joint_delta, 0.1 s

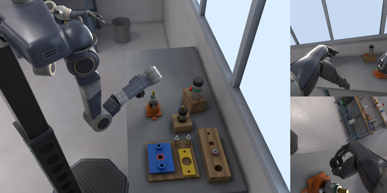R joints 18 5 -15 92 42 -91 -100, 396 -109 142, 20 6 -98, -9 99 4, 34, tips 15 21 124, 24 70 126, 6 71 126, -10 43 56, -22 42 51. L joints 63 10 -20 116 74 -97 -23, 402 231 381, 21 -61 -76, -87 23 -43, 96, tips 15 12 123, 21 -106 124, 4 -106 125, -13 -107 122, -28 -104 102. Torso joints 790. Base. Camera -222 -862 1085, 47 53 -71, 73 -68 -3

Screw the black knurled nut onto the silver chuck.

R518612445444518380475486t501521495i499490498m500489497r500499500l500500500 L500501500500500500501500 B500500500
